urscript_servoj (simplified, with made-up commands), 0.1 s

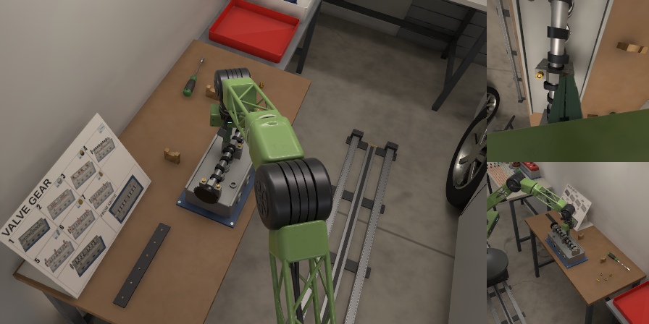R joints 18 45 69 0 66 -167, 971 -303 146, 0 0 -100, 52 85 0, 0. Torso joints 548. Base. Camera 287 197 1205, 45 -38 -81, -53 -84 11
servoj([0.3202, 0.7873, 1.2019, -0.0014, 1.1546, -2.9148])
rq_move(255)
set_torso([0.548])
set_base([0.000, 0.000, 0.0000])

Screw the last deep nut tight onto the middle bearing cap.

servoj([0.3203, 0.7905, 1.2064, -0.0011, 1.1474, -2.8199])
set_base([0.000, 0.000, -0.0001])
